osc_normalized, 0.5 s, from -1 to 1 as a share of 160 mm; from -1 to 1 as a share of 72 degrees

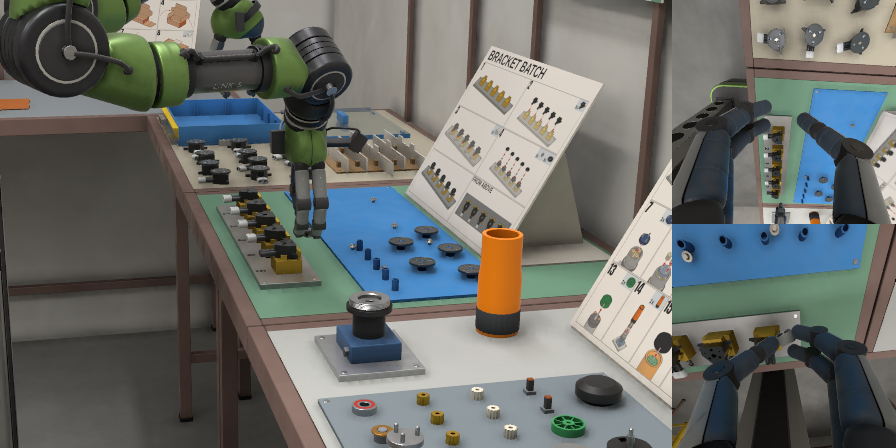R 343 -76 879, 0 -6 -100, 0 -100 6, 11, tips 0 -14 144, 12 17 146, -12 11 144. L 331 400 991, 0 0 -100, 100 -4 0, 28, tips 0 23 145, 12 -22 147, -12 -22 147. Base. Camera 13 -1514 1311, 24 93 -28, 97 -25 2

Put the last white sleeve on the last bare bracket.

[-0.294, 0.111, -0.193, -0.007, -0.015, -0.197, 1.00, 0.000, 0.000, 0.000, 0.000, 0.000, 0.000, 0.000, 0.000, 0.000, -0.003, -0.002, 0.002, 0.000, 0.000, 0.000, 0.56, 0.000, 0.000, 0.000, 0.000, 0.000, 0.000, 0.000, 0.000, 0.000, 0.000, 0.000, 0.000]
